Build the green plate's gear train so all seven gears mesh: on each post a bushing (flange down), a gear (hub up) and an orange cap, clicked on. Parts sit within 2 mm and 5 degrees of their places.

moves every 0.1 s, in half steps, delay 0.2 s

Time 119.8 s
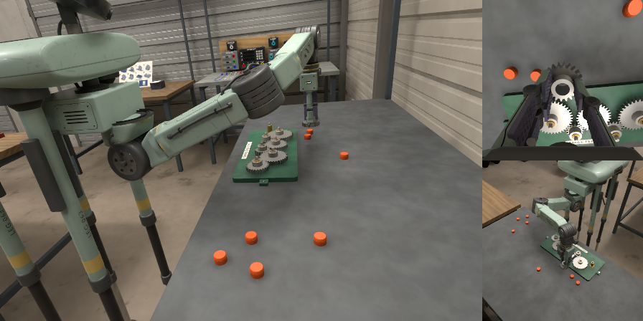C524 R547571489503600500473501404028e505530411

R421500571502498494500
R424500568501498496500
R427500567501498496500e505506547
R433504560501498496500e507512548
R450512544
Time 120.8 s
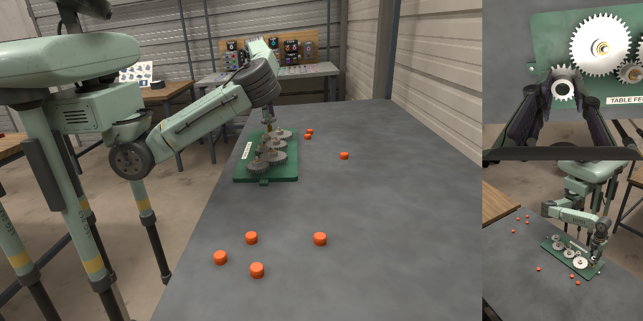C524 R516576517510600501476504403028e506530427

R502508499498486499500
R502504499498472499500
R504504501498466499500
R504504501496466501500
R504506501495466503500
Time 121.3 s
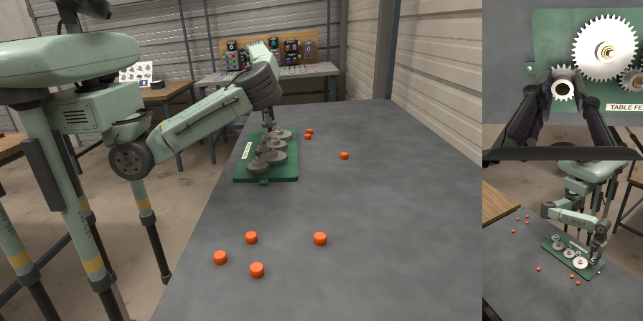C524 R517578517510599502489503401028e507532427

R504506501496468505500
R504512501498480506500
R502518501500494506500
R502512501499500504500
hold
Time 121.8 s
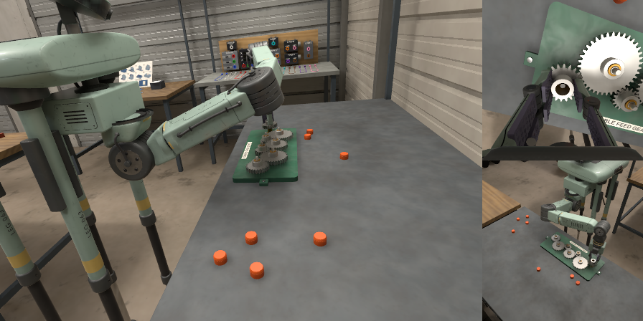C524 R517580517505600501514500401028e508536428

R502504499500500500500
hold
hold
R500510500499502502500
R501516498498502506500
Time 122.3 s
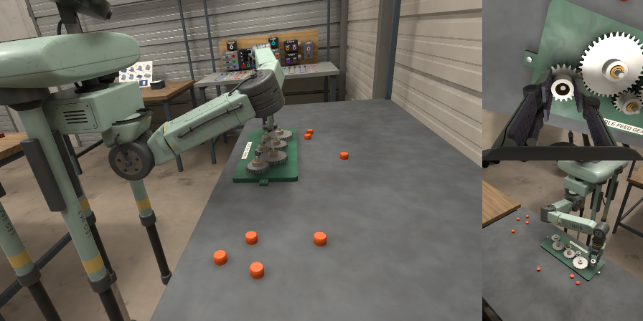C524 R517581517503600501515500401028e508536428

R500522500
R502518501499500504500
R500510500
R500508500
hold
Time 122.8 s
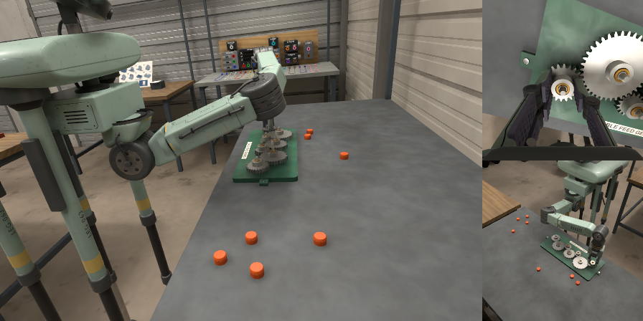C524 R518584517500600500514500401028e509539428

hold
R500504500500500500510
hold
hold
hold
R501504498
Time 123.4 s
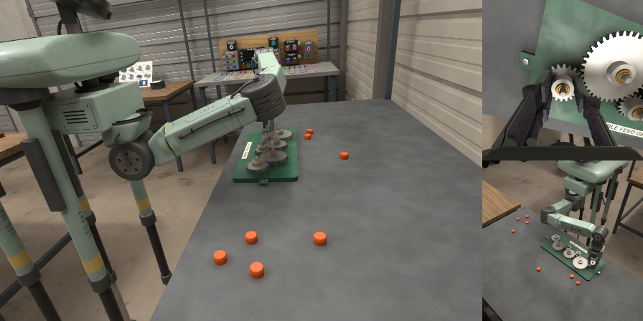C524 R518585517500600500514500401035e509539428

hold
R501496498500500500504
R500480500
R513462499
R532450497
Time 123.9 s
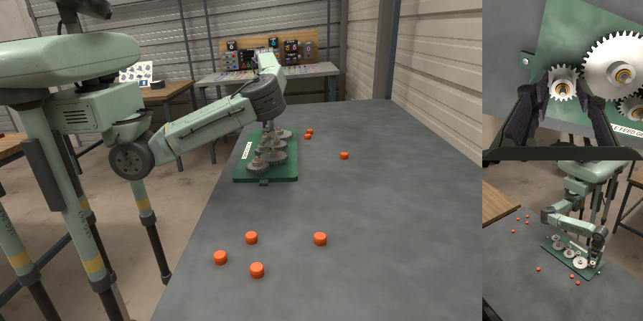C524 R518584517500600500514500401041e509538428

R560456494
R586476491
R598496491
R603504490
R599516489
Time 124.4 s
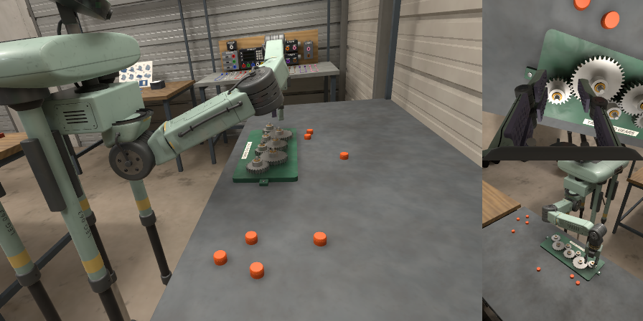C524 R532575515499600500514500401042e508536432

R586536491
R568544494
R540542497
R515530500
R502514499
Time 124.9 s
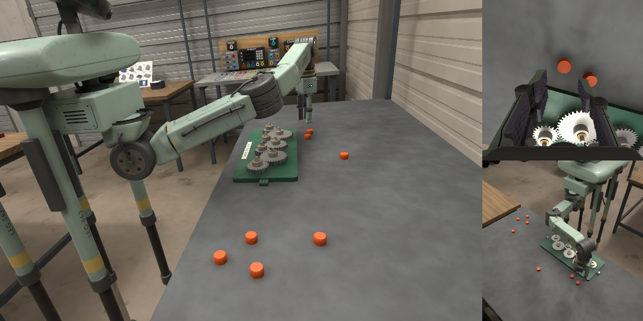C524 R555582513499600500514500401042e509541438

R500504500
hold
hold
R499512502
R499524502
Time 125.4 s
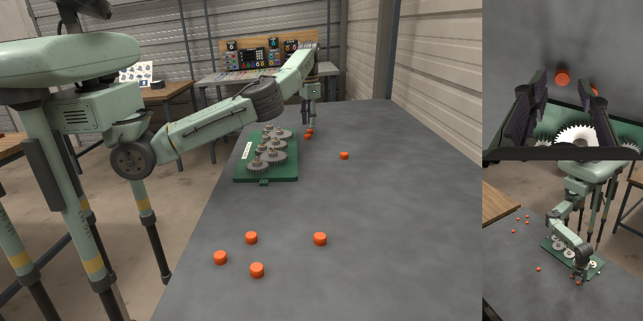C524 R556584513500600500514500401042e509542438

R500532500
R500530500500500500472
R500520500
R500510500
hold
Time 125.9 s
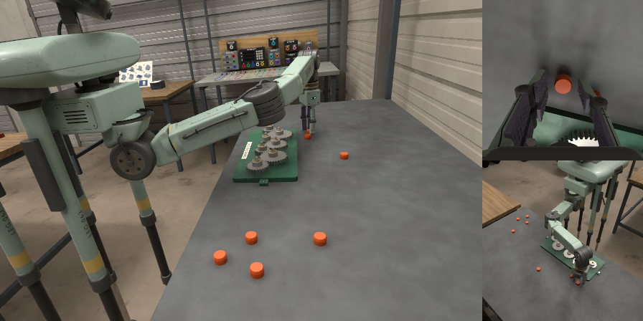C524 R555591513500600500514500401037e510545436

hold
hold
R500484500
R498466499
R487440501
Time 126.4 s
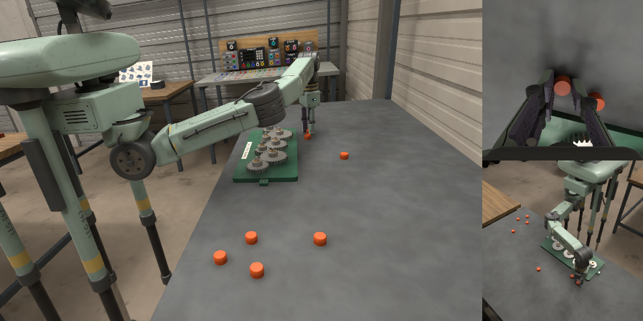C524 R556591513500600500514500401023e510545436

R470424504
R442434506
R419454508
R406478509
R397494510
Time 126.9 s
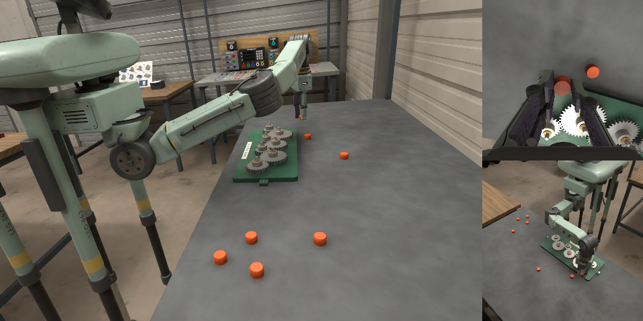C524 R544575514501600500514500401023e508537434

R399500511
R410504510
R432512506
R460518503
R482514503
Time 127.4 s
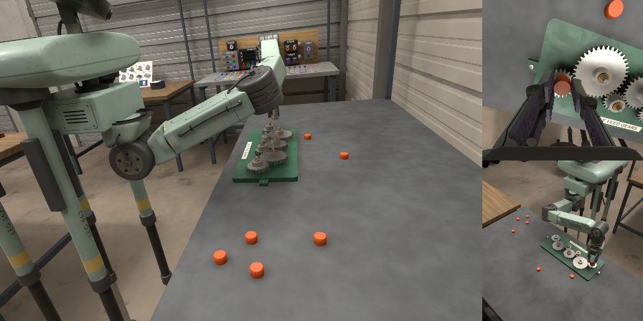C524 R520575517501600500514500401023e508535429

hold
hold
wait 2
R500502500
R501506498
R501510498
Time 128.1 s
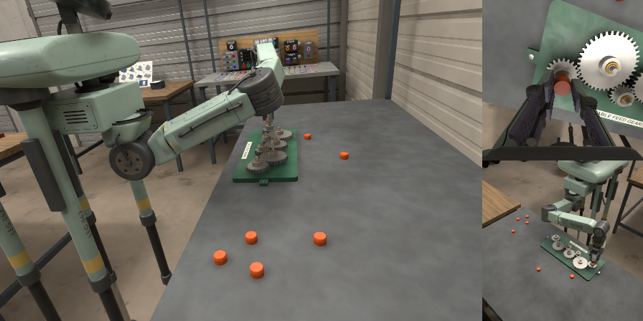C524 R518577517500600500514500401023e508535429

R500514500
R500518500
R500520500
R500520500
R500524500
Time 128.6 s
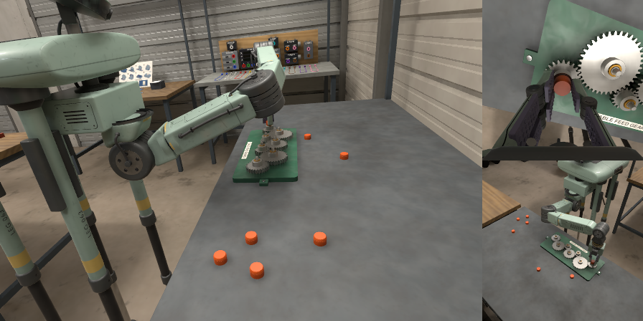C524 R518579517500600501514500401023e508537429

R502522501
R502510501
R502498501
R500496500
hold
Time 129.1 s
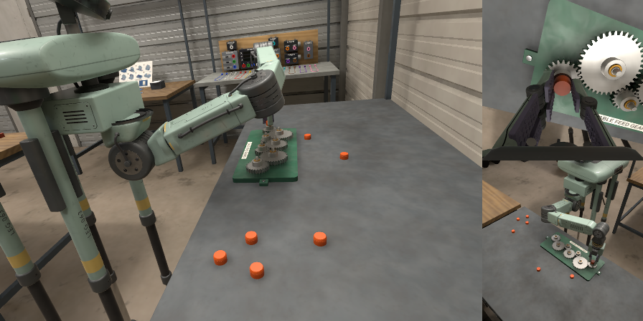C524 R518580517500600500514500401023e508537429

hold
R500494500500500500510
hold
R500496500
hold
R502494499500500500509
